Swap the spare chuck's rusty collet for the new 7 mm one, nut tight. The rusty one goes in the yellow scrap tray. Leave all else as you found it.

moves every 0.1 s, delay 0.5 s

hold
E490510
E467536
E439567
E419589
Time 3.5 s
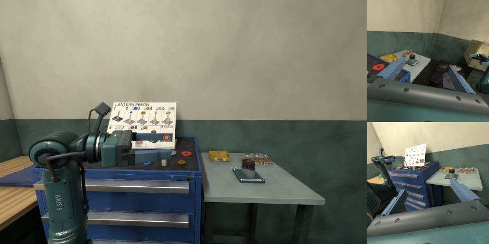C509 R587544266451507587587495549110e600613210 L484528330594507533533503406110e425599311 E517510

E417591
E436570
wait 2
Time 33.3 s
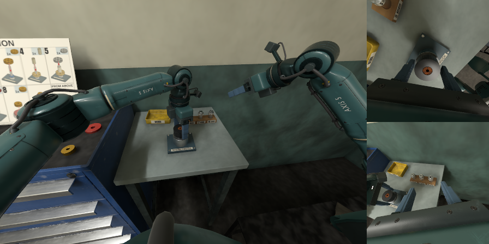C536 R547550364461564566586500551065e612562289 L490584347500600500538500407066e430538305 E493537

L500500501500556500500
L500500500500555500500
L500500500500555499500
L500500500500556499500
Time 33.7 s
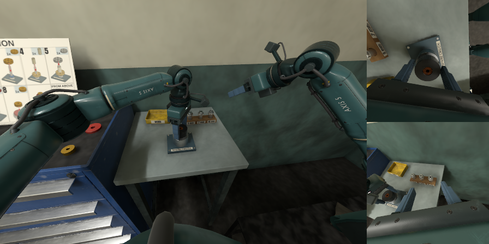C536 R547550364461564566586500551065e612562289 L490584347500600500457500410066e429539305 E493537

L500500500501556500500
L500500500501553500500
L500499500500540500500
L500499500500524500460
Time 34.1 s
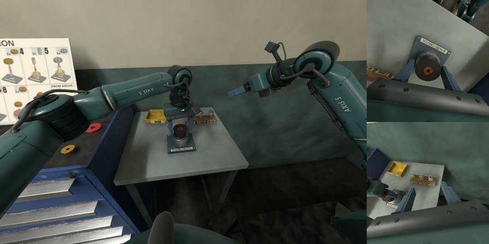C536 R547550364461564566586500551065e612562289 L490584347500600500408500462066e430539305 E493537

L500500500500505500460
L500500500500486500460
L500500500500466500460
L500500499500452500490
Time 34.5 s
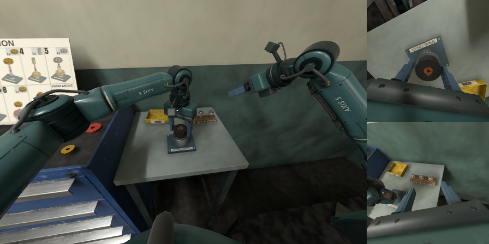C536 R547550364461564566586500551065e612562289 L490584347500600500414500551066e430539305 E493537

L500500499499445500490
L500500499499444500490
L500500499499445500500
L500500499499444500500
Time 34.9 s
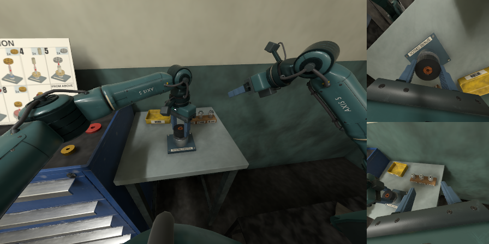C536 R547550364461564566586500551065e612562289 L490584347500600500423500564055e430539305 E493537

L501500499499444500500
L501500499499444500500
L501500499499444500500
L501500499499444500500
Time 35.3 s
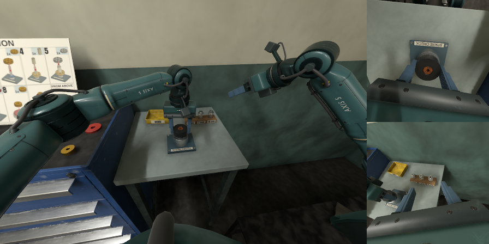C536 R547550364461564566586500551065e612562289 L490584347500600500401500488055e429538305 E493537

L501500499498444500500
L501500499498445500500e501504500
L501500499498445500500
L501500499498444500500
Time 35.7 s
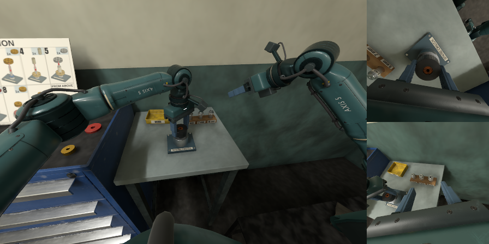C536 R547550364461564566586500551065e612562289 L490584347500600501442501418055e429538304 E493537

L501500499498444500500
L501500499498445500500
L501500500498444500500
L501501500499444499500
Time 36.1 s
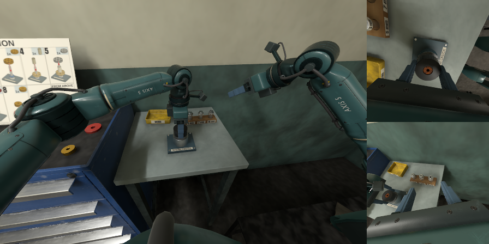C536 R547550364461564566586500551065e612562289 L490584347500600501522501402055e429538305 E493537

L501501500499444499500
L501501500499444499500
L501501500499444499500
L500501500499444499500
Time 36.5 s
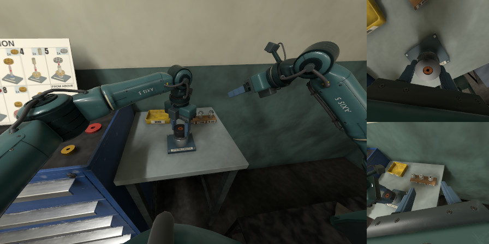C536 R547550364461564566586500551065e612562289 L490584347500600501581501442055e430538305 E493537

L500501500499444500500
L500501500499444500500
L500501500499444500500
L500501500499446500500
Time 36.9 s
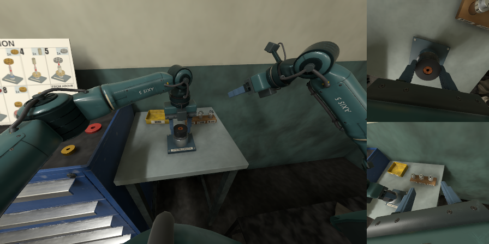C536 R547550364461564566586500551065e612562289 L490584347499600501598500521055e430538305 E493537

L500501499499459500500
L500500499499474500500
L500500499499488500500
hold
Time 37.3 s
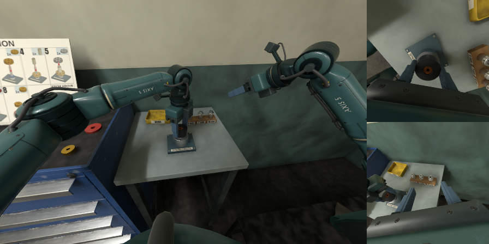C536 R547550364461564566586500551065e612562289 L490584347500600501550500586055e430537305 E493537

hold
L500500499499508500511
L500500499499519500500
L500500499499535499500
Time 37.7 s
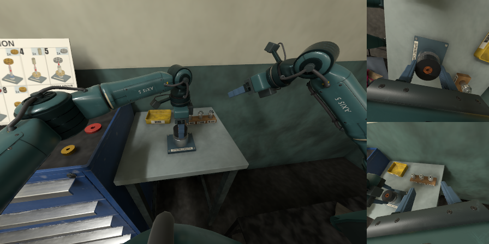C536 R547550364461564566586500551065e612562289 L490584347500600501484499599055e430537304 E493537

L500500500500548499500
L500500501500554500500
L500500501501555500500
L500500500501555499500
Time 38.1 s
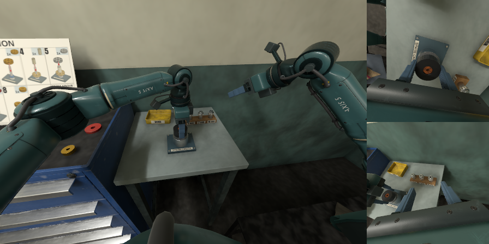C536 R547550364461564566586500551065e612562289 L490583347500600501482499598055e430537304 E493537

L500500500500556499500
L500500500500556500500
L500500500501556500500
L500500500501556500500
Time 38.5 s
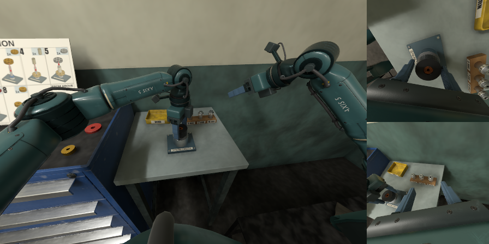C536 R547550364461564566586500551065e612562289 L490584347500600500545500589066e430537305 E493537

L500500500500556499500
L500500500500556499500
L500500500500555500500
L500500500501555500500
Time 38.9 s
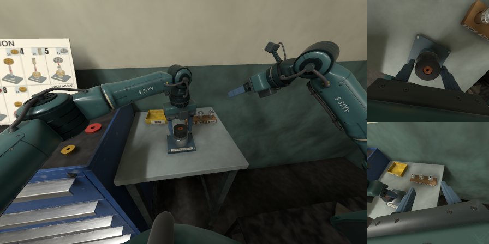C536 R547550364461564566586500551065e612562289 L490584347500600500596500527066e430538305 E493537

L500500500501556499500
L500500500500556499500
L500500500500556500500
L500500500500556500500
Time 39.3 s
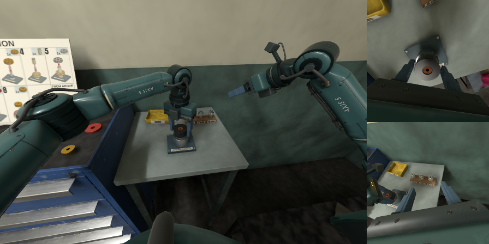C536 R547550364461564566586500551065e612562289 L490584347500600500585500447066e429538305 E493537

L500500500500555500500
L500500500500555499500
L500500500501555499500
L500500500501556499500
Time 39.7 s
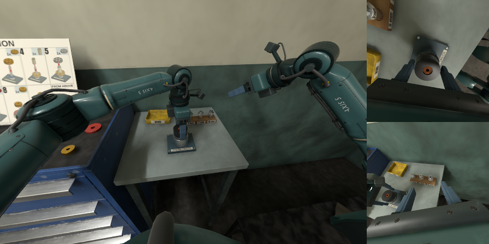C536 R547550364461564566586500551065e612562289 L490584347500600500518500402066e429538305 E493537

L500500500500556500500
L500500500500556500500
L500500500501555500500
L500500500501555500500
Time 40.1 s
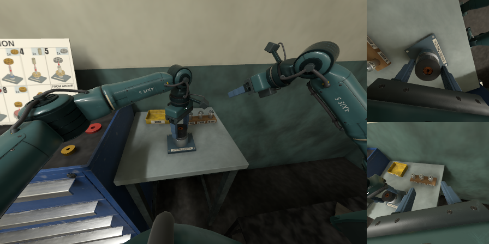C536 R547550364461564566586500551065e612562289 L490584347500600500440500420066e430539305 E493537

L500500500500553500500
L500500500500541500500
L500500500500525500460
L500500500500504500460
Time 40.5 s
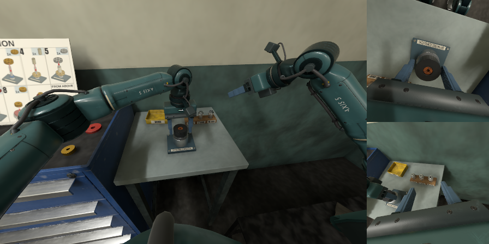C536 R547550364461564566586500551065e612562289 L490584347500600500400500492066e430539305 E493537

L500499500500486500460
L501499500500467500490
L501499500500452500490
L500499500500445500490
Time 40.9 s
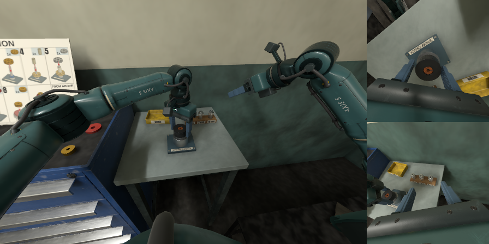C536 R547550364461564566586500551065e612562289 L490584347500600500418500557066e430539305 E493537

L500499500499444500500
L500499500499444500500
L500499500499444500500
L500499500499444501500
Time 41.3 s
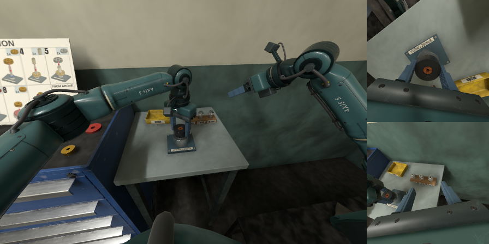C536 R547550364461564566586500551065e612562289 L490584347500600500412500547056e430539305 E493537

L500500500499445501500
L500500500499445501500
L500500500499445501500e502501500
L500500499499444501500
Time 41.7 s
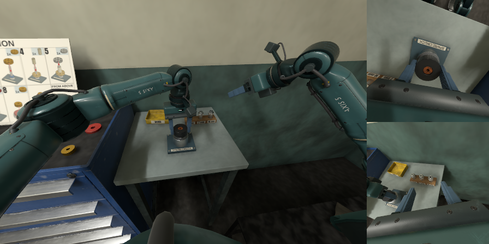C536 R547550364461564566586500551065e612562289 L490584347500600500403500477056e429538305 E493537

L500500499499444501500
L500500499498445500500
L500500499498444500500
L500500499498444500500
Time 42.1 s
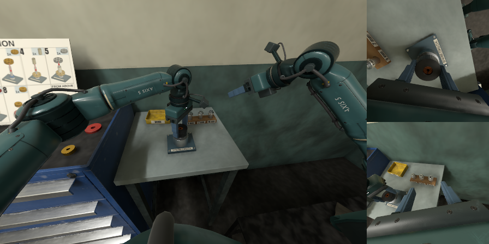C536 R547550364461564566586500551065e612562289 L490584347501600501461501408056e429538305 E493537

L500500499498444500500
L500500499499444500500
L500500499499444500500
L500500499499444500500
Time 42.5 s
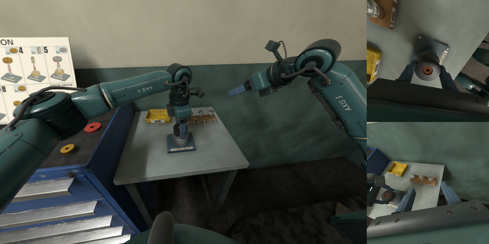C536 R547549364461564566586500551065e611562289 L490583347500600501541501409056e429537304 E493537

L500500499499444500500e499504500
L500500499499445500500
L500500499499444500500
L500500499499444500500
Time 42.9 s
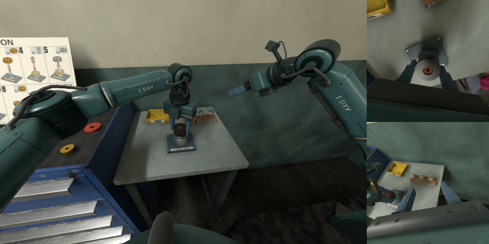C536 R547549364461564566586500551065e611562289 L490582347500600501592501460056e430536304 E493537

L500501499499444500500
L500501499499445500500
L500500500499447501500
L500497500499459501500
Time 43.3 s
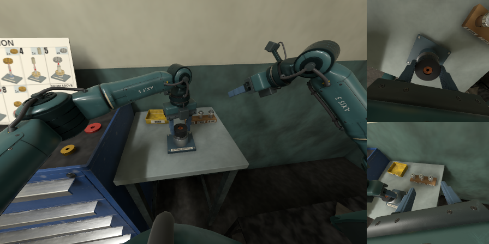C536 R547550364461564566586500551065e612562289 L490583347500600500586500550056e430538304 E493537

L500495500500474500500
L500495500500488500500
L500497500500496500500
hold
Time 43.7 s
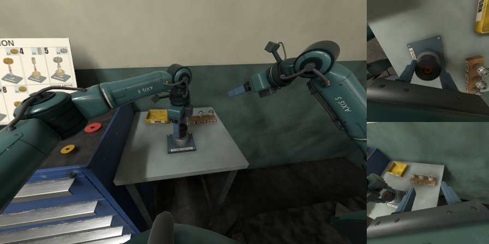C536 R547550364461564566586500551065e612562289 L490583347500600501521499598056e429537304 E493537

hold
L500491500
R499500500 L500482500
R494502498 L500474500
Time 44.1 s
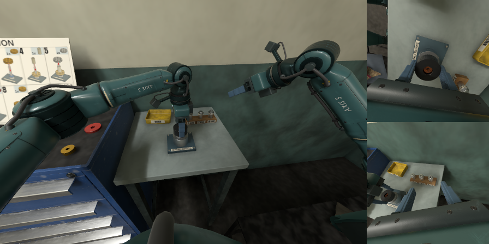C536 R547550364461564566586500551065e612562289 L490582347500600500479500598056e430536304 E493537

R487504496 L497469499501501500500
R478507493 L490472498505504499500
R470509491499500500500 L482478497509506498500
R461511489 L475488495513507497500
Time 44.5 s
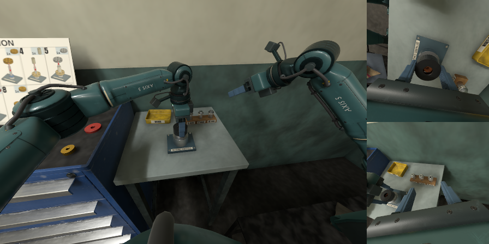C536 R547550364461564566586500551065e612562289 L490581347500600500477500597056e430535304 E493537

R457513487 L472494494514508497500
R456513486499501500500 L471497494514509497500
R456513487 L471497494515509497500
R455513487499500499500 L471497494515509497500
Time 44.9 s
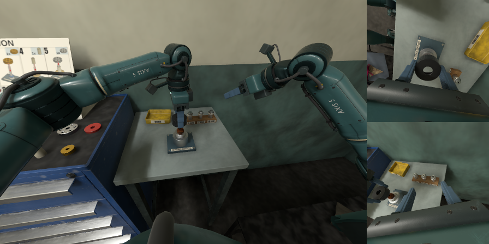C536 R543551363461564566586500551065e610563291 L489570347500600502479499598056e428529303 E493537

R455514486 L471496493515510497500
R456514487499500500500 L471496493515510497500
R458513488 L472496493514509497500
R464515489499500500500 L472496493514509497500
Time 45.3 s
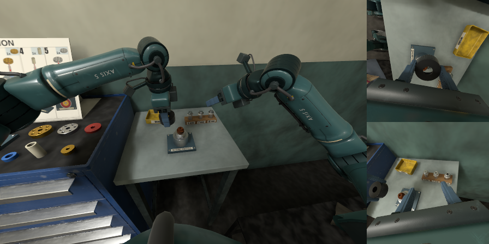C536 R526556358461565565586500551065e600566299 L479566345505598521490480597056e409529298 E493537

R472517491 L473496493515509497500
R483516495 L476496494514508497500
R493513498 L480496495511506498500
R498508499 L485497496508505499500
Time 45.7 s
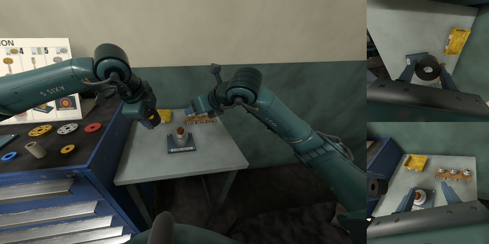C536 R504563352462566565586500550065e586569308 L465564341515589544504455589056e390533288 E493537

L490498497505503499500
L495499499503501499500
hold
L500499500
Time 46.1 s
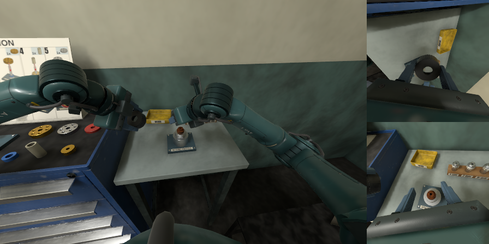C536 R492569348463567564586500550065e576573311 L454563339524578558512439578056e375539272 E493537

hold
hold
hold
hold
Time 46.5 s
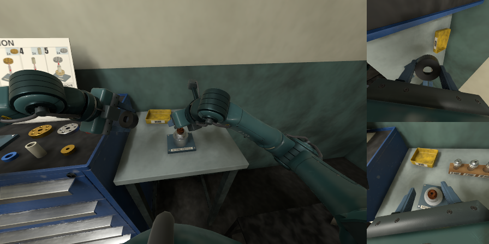C536 R491572348463567564586500550065e576574311 L448562337529571564515430570056e370541265 E493537

R501500501 L500499501
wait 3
R500506500500500500477
R501512500
R501517500
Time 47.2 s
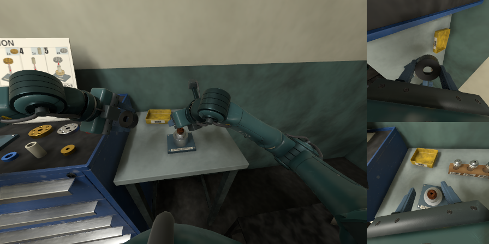C536 R491571348463567564586500550065e576574311 L448562337529571564515430570056e370541265 E493537

R502519500
R502518500
R502514500
R500507500
hold
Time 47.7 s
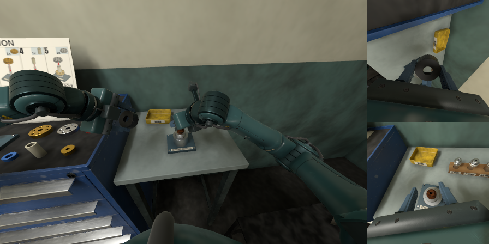C536 R491574348463567564586500550050e577575310 L448562337529571564515430570056e370541265 E493537

R500500500
R500500500500500500460
R500500500500500500460
R500500500500500500460
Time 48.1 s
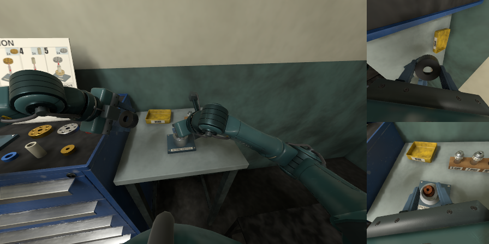C536 R492582348463567564586500550042e579579307 L448562337529571564515430570056e370541265 E493537

hold
hold
hold
hold
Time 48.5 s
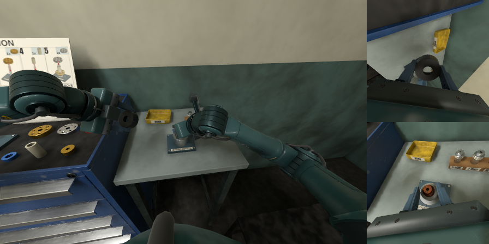C536 R492582348463567564586500550041e579579306 L448562337529571564515430570056e370541265 E493537

hold
R500493500
R500485500
R500474500
R499468501
R495467509
R489471519
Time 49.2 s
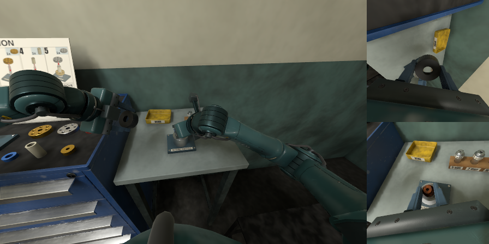C536 R492582348463567564586500550028e579579306 L448562337529571564515430570056e370541265 E493537

R482485530
R476498537
R474505541
R474507542
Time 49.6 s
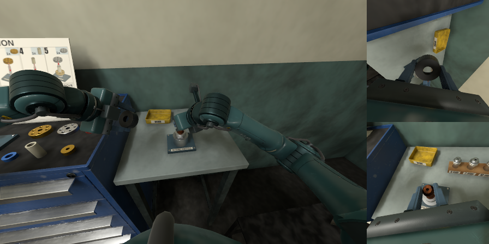C536 R492574348463567564586500550028e577574310 L448562337529571564515430570056e370541265 E493537

R474507542
R474507542
R475508541
R476510539
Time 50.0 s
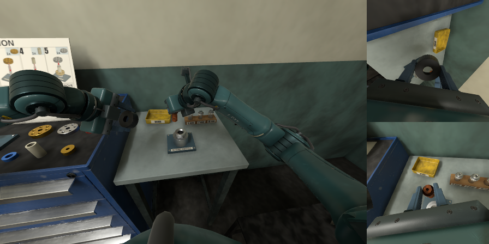C536 R485566360463567564586500550028e568569315 L448562337529571564515430570056e370541265 E493537

R480515532
R486519523
R493518512
R497515504
